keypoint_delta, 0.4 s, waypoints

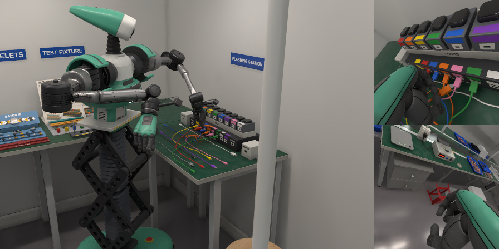R -128 512 1184, 0 100 0, -11 0 -99, 8, tips 18 30 107, 18 64 108, 6 44 74, -10 40 66, -21 39 60. L 87 669 1929, 4 100 1, -17 2 -98, 0, tips 18 -40 106, 19 -54 108, 6 -45 63, -10 -43 56, -22 -42 51. Base. Camera 763, 0 32 95, 100 0 0

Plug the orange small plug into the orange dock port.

R500500500500500496501500504t500500500i500500500m500500500l500500500 L456473597511501504493501503t503478484i505522482m500500500r500500500l500500500
